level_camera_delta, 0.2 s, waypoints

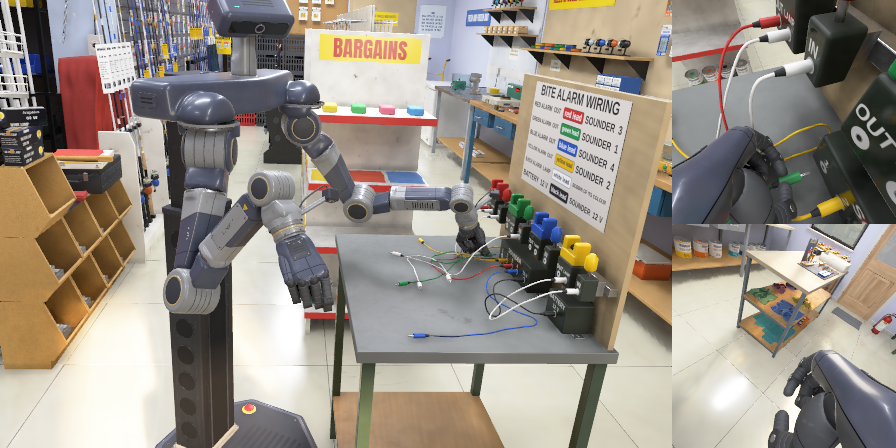R -2 478 899, 24 97 9, 35 0 -94, 8, tips 17 30 106, 18 63 108, 7 44 74, -10 40 66, -21 39 60. L 493 637 1569, 51 83 -24, 5 -31 -95, 1, tips 17 -35 107, 19 -57 109, 6 -45 63, -10 -43 56, -22 -42 51. Base. Camera 661, 2 33 94, 100 -5 0

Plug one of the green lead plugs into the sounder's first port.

R500500500500500500501t500500500i500501500m500500500r500500500l501500499 L501503501500500500499t503484491i503517489m500500500r500499499l500500500 B500500499
